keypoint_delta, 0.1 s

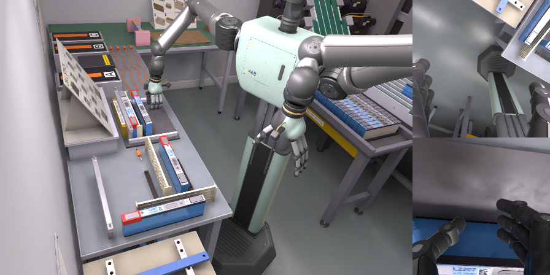R -182 957 1447, -10 99 -7, 57 0 -82, 42, tips 0 -30 145, 23 29 147, 0 29 146, -23 28 147. L 279 573 678, 0 100 0, -75 0 66, 126, tips 0 76 145, 23 -74 147, 0 -74 147, -23 -74 147. Base. Camera 1039, 8 62 78, 99 -12 0

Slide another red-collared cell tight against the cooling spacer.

R496528496504499503482499501t500500500i500500500m500500500r500500500 L501500500499499500499499500 B500500500
